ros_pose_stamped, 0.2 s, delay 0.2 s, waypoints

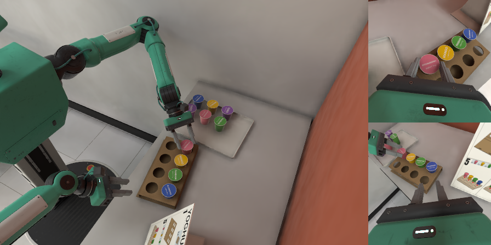R 517 41 155, 44 63 -64, 82 -58 0, 32. L 549 344 74, 64 -39 -66, -52 -86 0, 53. Base. Camera 912 -195 982, -37 53 -77, 83 56 -1
right_pose: {position: {x: 0.5165, y: 0.0406, z: 0.1547}, orientation: {x: -0.804, y: -0.417, z: -0.377, w: 0.195}}
right_gripper: {position: 0.0317}
left_pose: {position: {x: 0.5488, y: 0.3444, z: 0.0738}, orientation: {x: 0.878, y: -0.244, z: 0.397, w: 0.110}}
left_gripper: {position: 0.0527}
base: {forward: 0.0000, left: 0.0000, turn_left: 0.000}

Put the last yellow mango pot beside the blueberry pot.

right_pose: {position: {x: 0.5166, y: 0.0397, z: 0.1551}, orientation: {x: -0.803, y: -0.420, z: -0.375, w: 0.193}}
left_pose: {position: {x: 0.5486, y: 0.3437, z: 0.0613}, orientation: {x: 0.879, y: -0.241, z: 0.395, w: 0.110}}
left_gripper: {position: 0.0597}
base: {forward: 0.0000, left: -0.0002, turn_left: 0.000}
